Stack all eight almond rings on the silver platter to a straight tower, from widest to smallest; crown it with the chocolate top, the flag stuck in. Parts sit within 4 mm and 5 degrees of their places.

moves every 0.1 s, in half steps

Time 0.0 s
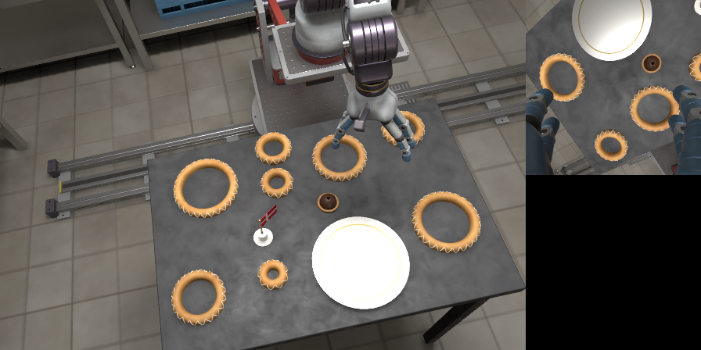C560 R539710384508598480408515535126t518426647i518574647m482574647r482426647e524591471

hold
Rt500498499i500503499m500503499r500497499
Rt500490495i500510495m500510495r500490495
Rt500481488i500520489m500520489r500480489
Rt500475482i500524484m500524484r500476484
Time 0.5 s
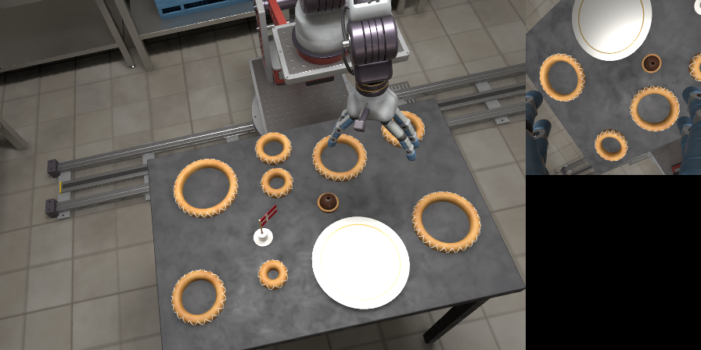C560 R539710384508598480408515535126t518413639i518586641m482586641r482414641e524591471

Rt500482485i500520486m500520486r500480486
hold
hold
Ri500502498m500502498r500498498
hold
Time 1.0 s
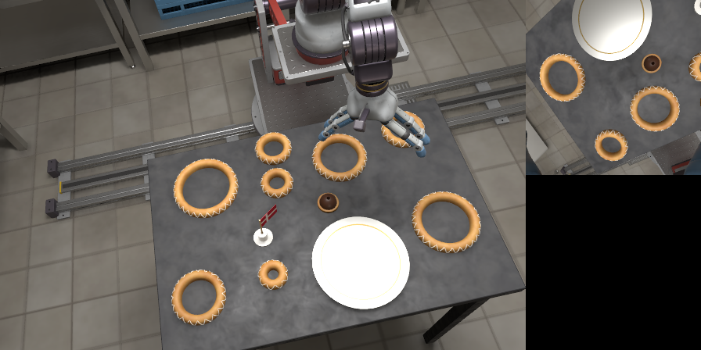C560 R539710384508598480408515535126t518399627i518602629m482602629r482398629e524591471

R500496500
R501488502e499488503
R499474503e499474503
R499462504e499462504
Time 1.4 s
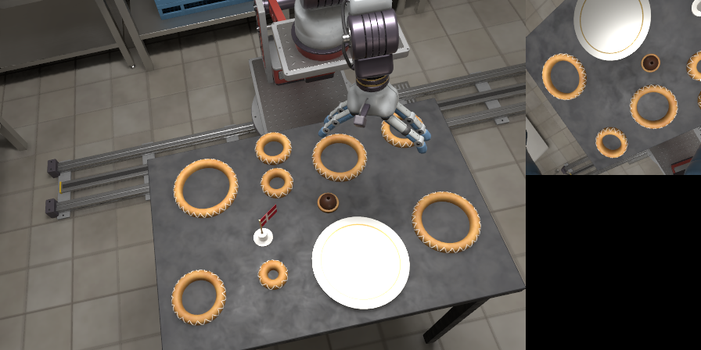C560 R539706384508598480408515535126t518399627i518602629m482602629r482398629e523589471

R499454503e498460507
R499446503e497460511
R501450502e499462509
R501456502e498462507
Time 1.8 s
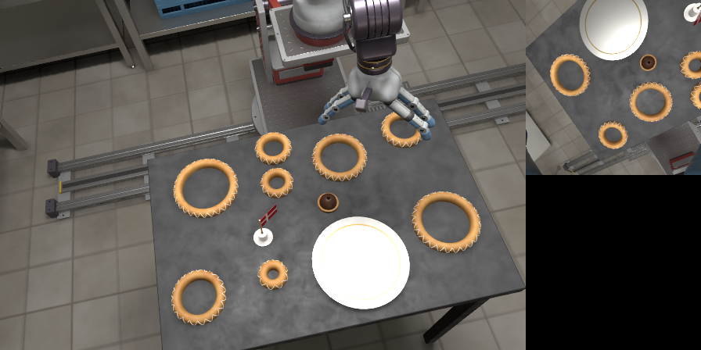C560 R539696385508598480408515535126t518399627i518602629m482602629r482398629e523580474

R501460502e499464504
R499462503e499464503
R501458502e499462504
R500456500e497462505
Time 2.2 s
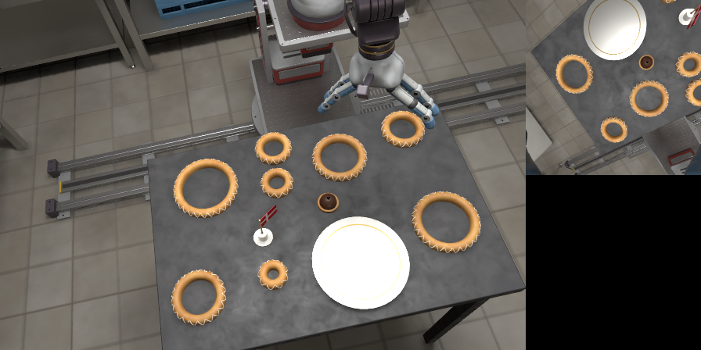C560 R539688385508598480408515535126t518399627i518602629m482602629r482398629e523572475

R500458500e499464504
R500460500e499466504
R500458500e497466505
R499458498e497466505
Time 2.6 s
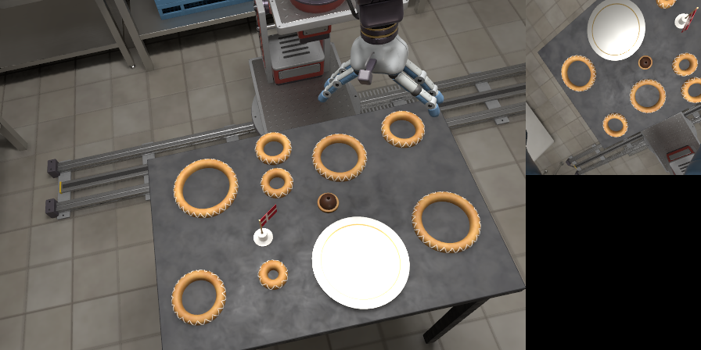C560 R539678385508598480408515535126t518399627i518602629m482602629r482398629e522565476

R499458498e499468504
R501462497e499470503
R503470495e499474498
R502482493e501484496
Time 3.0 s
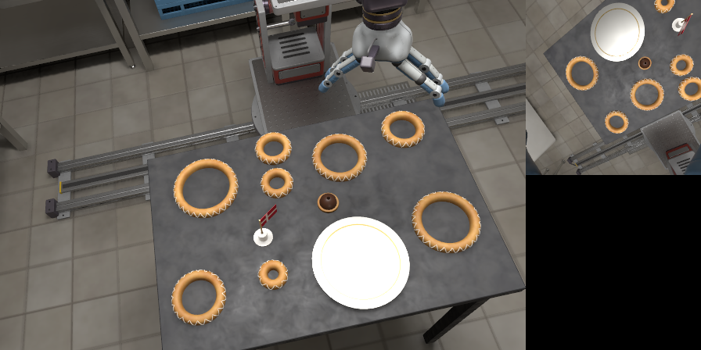C560 R539670384508598480408515535126t518399627i518602629m482602629r482398629e522558476

R500494494
R501500496
hold
hold
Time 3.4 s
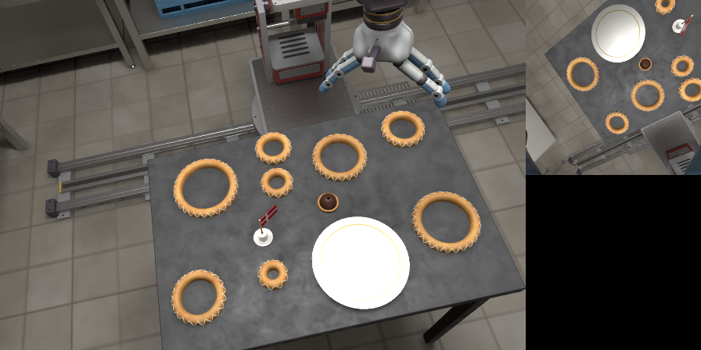C560 R539670383508598480408515535126t518399627i518602629m482602629r482398629e522558475

hold
R491486497496500499500
R483472493490498501500
R474458491485490505500
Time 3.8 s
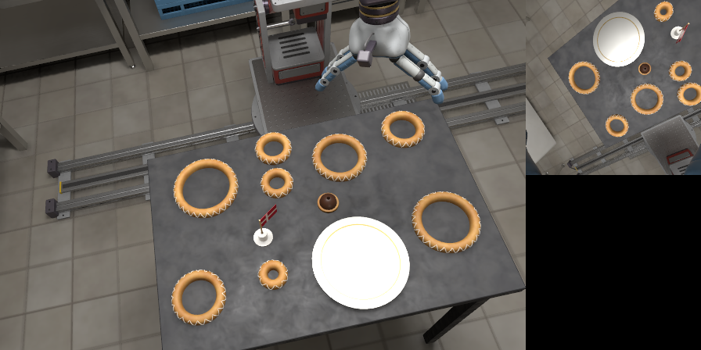C560 R537666382508597476407516533126t518399627i518602629m482602629r482398629e521557477

R469452489481482508500
R467450489481478508500
R471452488482474510500
R473454487481474514500
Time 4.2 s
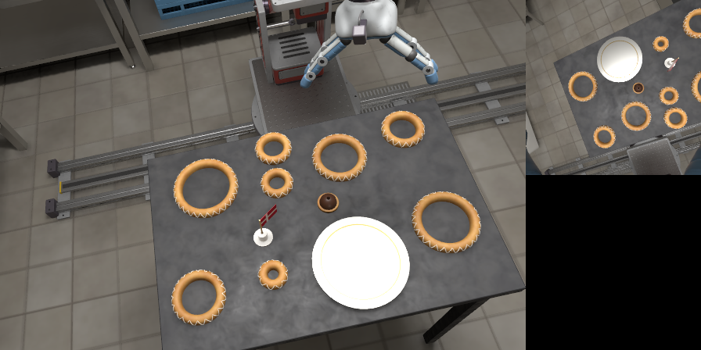C560 R531656379507593464402513514126t518399627i518602629m482602629r482398629e519554485

R474454489481474514500
R471450488481476514500
R467446487479478515500
R461438483477488513500
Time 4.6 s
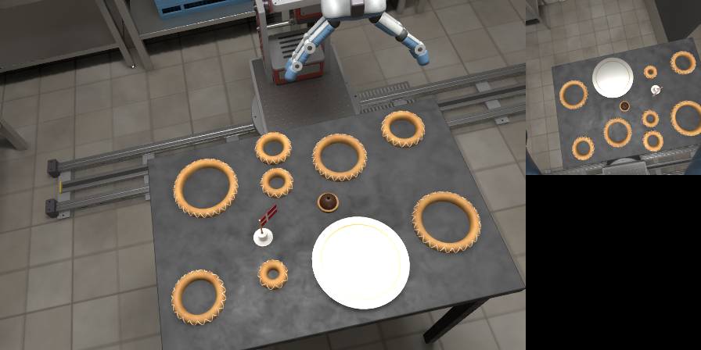C560 R524645376505588452400503496126t518399627i518602629m482602629r482398629e517552492

R459432483478500509500
R464446484482504503500
R474464489486506502500
R485484492
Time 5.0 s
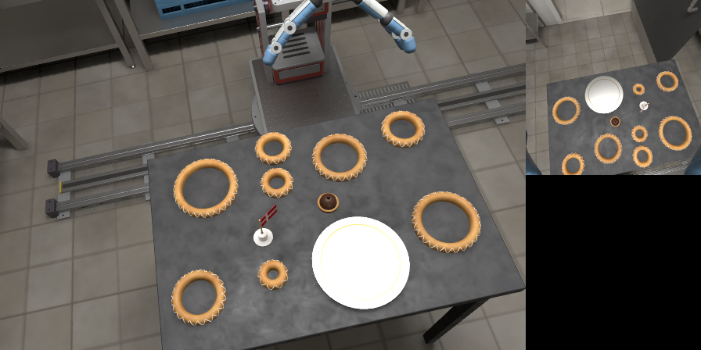C560 R517635373501581442400500499126t518399627i518602629m482602629r482398629e516551498

hold
hold
hold
R490514503500502500500t500502501i500498501m500498501r500502501
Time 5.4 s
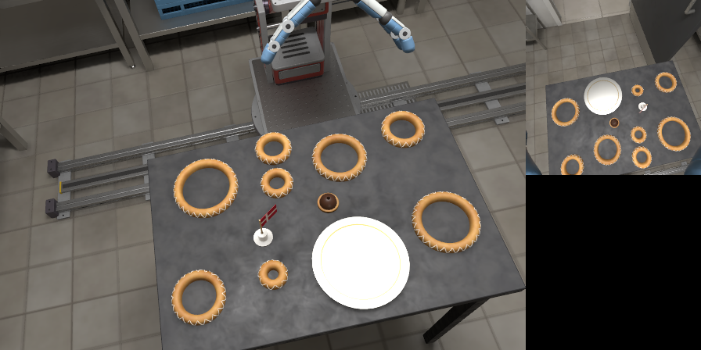C560 R517634373500581441400500499126t518399627i518602629m482602629r482398629e516551498

R478530505500504500500i500497502m500497502r500503502
R463552507498508501500t500506504i500491506m500491506r500509506
R452568508497510499500t500501501i500501500m500501500r500499500
R447578510499510498500i500501499m500501499r500499499
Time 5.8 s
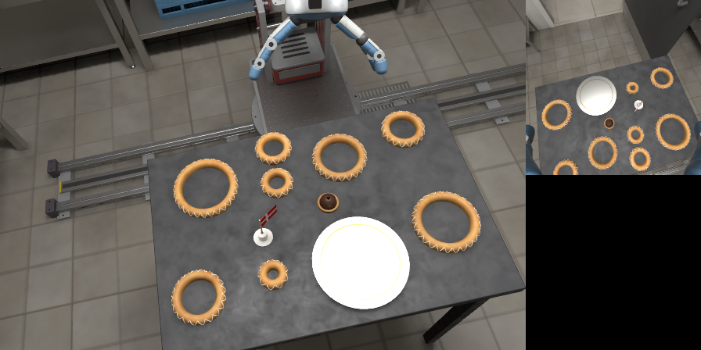C560 R508647374498580441400501505126t518403630i518597632m482597632r482403632e515551496

R443582511500512500500
R443582511499512503500i500501499m500501499r500499499
R442582510498512501500
R442582510498512501500
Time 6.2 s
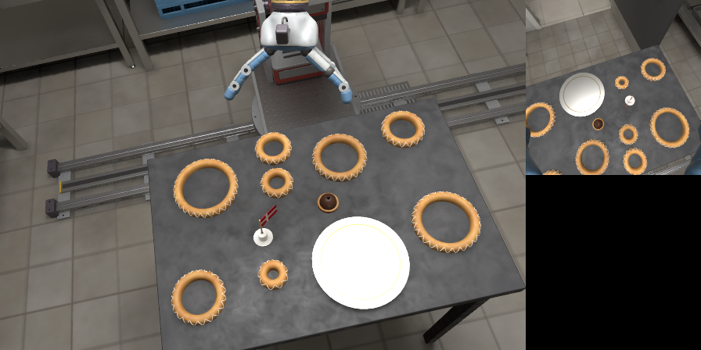C560 R496664376492580440401501514126t518402629i518599631m482599631r482401631e512553488

R441582512498512501500
R441582512501512502500
R441582512500512500500
R440584510498512501500
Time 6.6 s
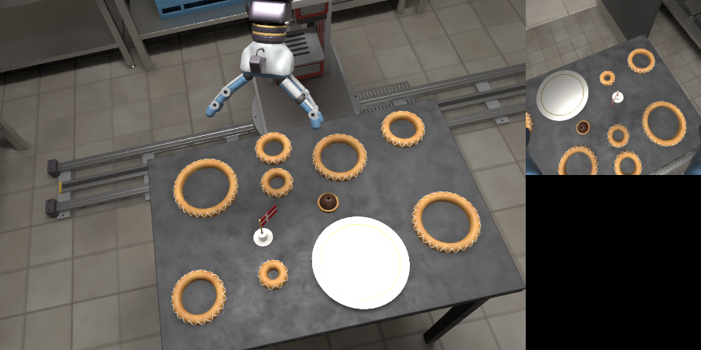C560 R484682379487580441403500522126t518402629i518599631m482599631r482401631e507558476

R441584512498512501500
R443582511498512501500
R445582511500512500500
R445584511500510500500
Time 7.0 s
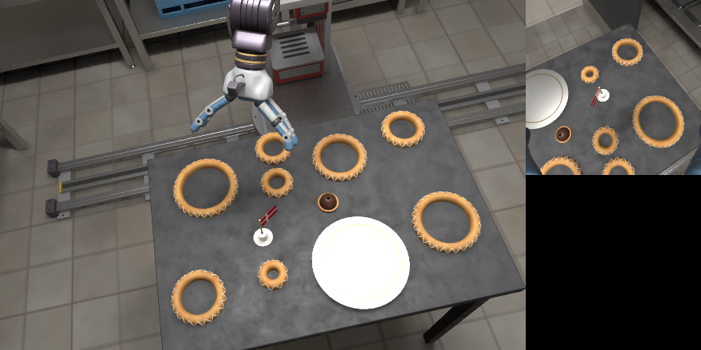C560 R473697381482579442404500530126t518402629i518599631m482599631r482401631e499566463

R445584511498510501500
R445582511499512503500
R445582511499512503500
R447584510498512501500
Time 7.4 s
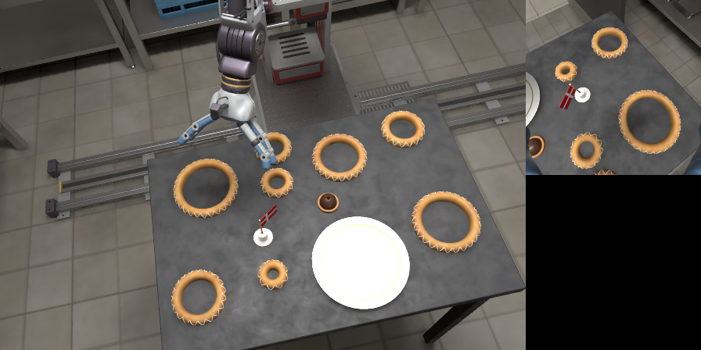C560 R460717383477579443407500538126t518402629i518599631m482599631r482401631e489577451

R445584511498510501500
R447584510500510500500
R447584510500510500500
R449584510499510503500
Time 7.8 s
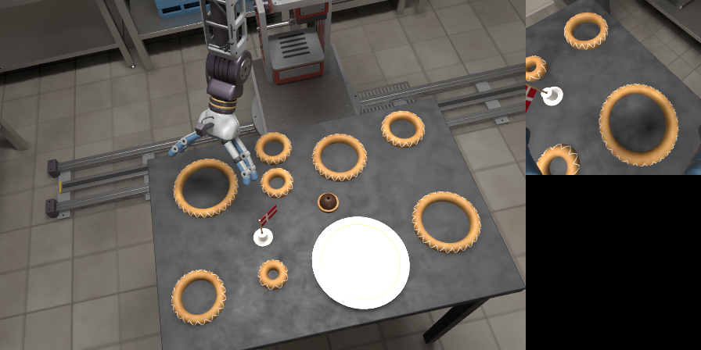C560 R450733385473579444410501544126t518402629i518599631m482599631r482401631e477592442

R449584510499510503500
R450584509498510501500
R453580510498510501500
R464562507
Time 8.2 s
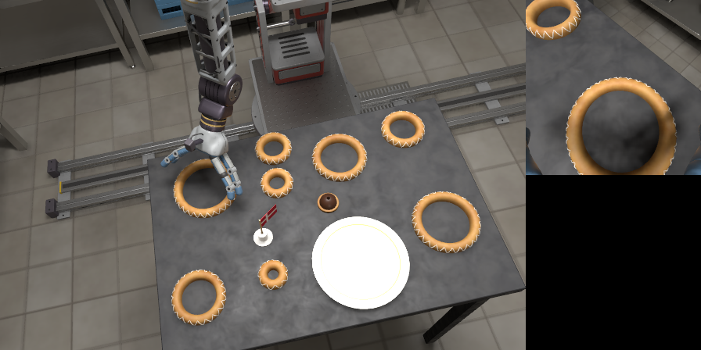C560 R438753388468578446414500551126t518402629i518599631m482599631r482401631e467608436

R476542505501504502500
R488520502
R496506501500502500500
hold
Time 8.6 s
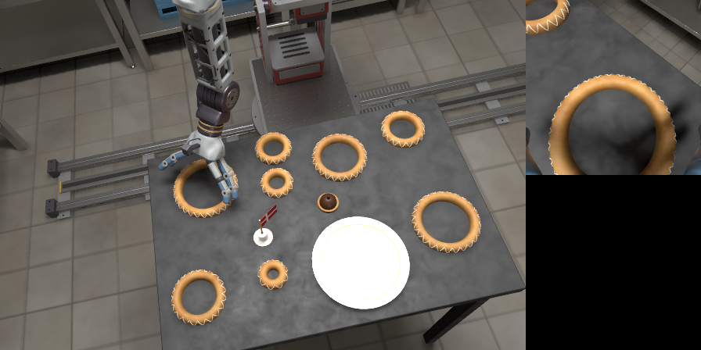C560 R436756388467578446415500552126t518402629i518599631m482599631r482401631e464614435

hold
R504522501
R509542501t500502502i500498501m500498501r500502501
R506542500t500505505i500494503m500494503r500506503
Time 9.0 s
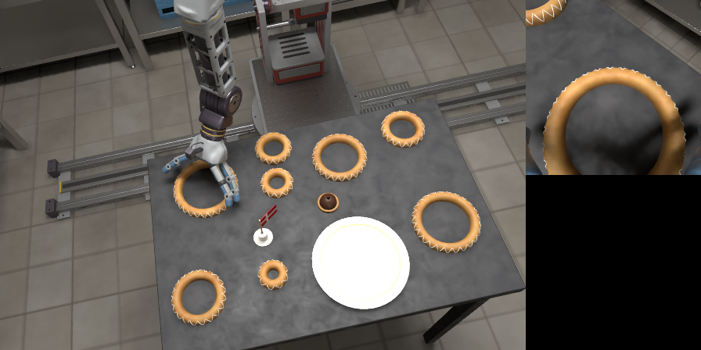C560 R437762388467578446415500552126t518403630i518598631m482598631r482402631e464618433

R502526499t500509507i500491505m500491505r500509505
R500512500t500511509i500489507m500489507r500511507
Rt500511509i500489508m500489508r500511508
R500500500t500501500i500497502m500496502r500504502
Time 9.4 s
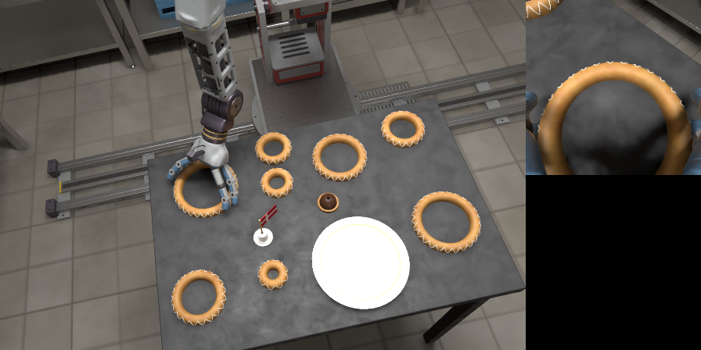C560 R437764388467578446415500552126t518415640i518586639m482591636r482409637e463621432

Rt500505501i500488505m500485507r500515507
Rt500513504i500475508m500471511r500529511
Rt500521507i500464509m500460512r500539512
Rt500517506i500470507r500539512
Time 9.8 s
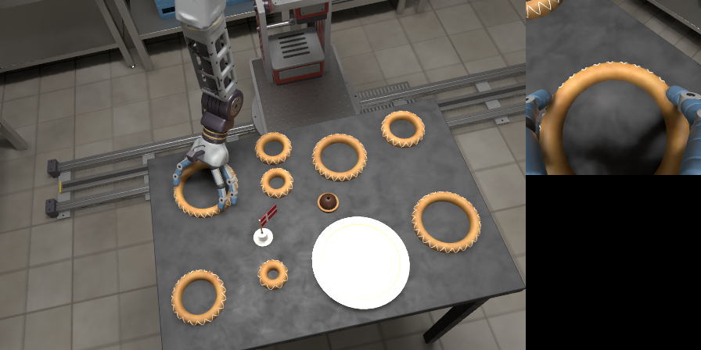C560 R437764388467578446415500552119t518430644i518565646m482587637r482412637e463621432

Ri500482503m500463512r500536511
Rt500499500i500489502m500470510r500531511
Rt500493498i500498500m500478508r500524509
Rt500486495i500511497m500490505r500512506
Rt500486497i500520495m500496504r500506505
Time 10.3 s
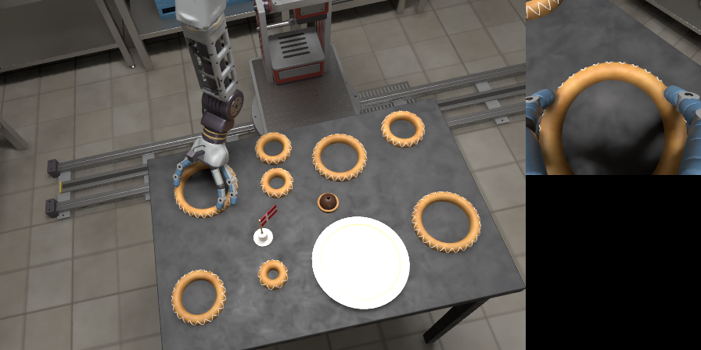C560 R437764388467578446415500552121t519427644i518564646m482586638r482412637e464621432

Ri500522494m500495505r500507506
Ri500512497m500492506r500509507
Ri500502499m500490506r500512507
Rm500488507r500514508
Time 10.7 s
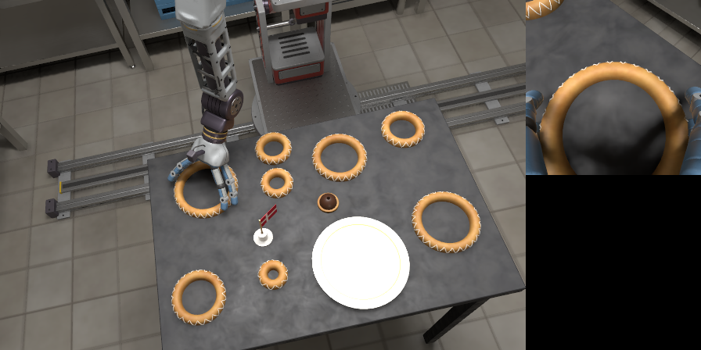C560 R437764388467578446415500552126t519417642i518582642m482589638r482411638e464621432

Rm500487507r500515508
Rm500486508r500517508
Rm500484508r500518508
Rm500483509r500519509
Rm500481509r500520509
Rm500480509r500521509
Rm500479509r500523510
Rm500478509r500524510
Rm500477509r500525510
R499502498m500476510r500526511
R497500499m500475510r500527511
R498496501m500473510r500528511
